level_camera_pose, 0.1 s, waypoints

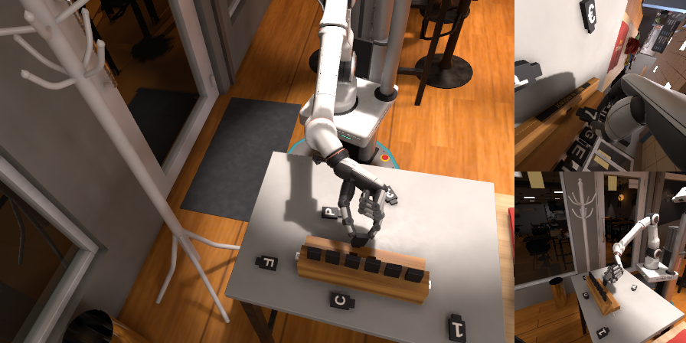R 160 932 480, -15 43 -89, 98 20 -7, 15, tips 22 42 176, 22 93 177, 9 64 90, -14 60 80, -31 59 72. Base. Camera 1900, -11 79 60, 99 13 0
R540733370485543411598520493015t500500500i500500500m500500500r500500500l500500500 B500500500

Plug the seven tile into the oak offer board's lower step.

R547736364473546415596502471000t502521494i503479494l501499501
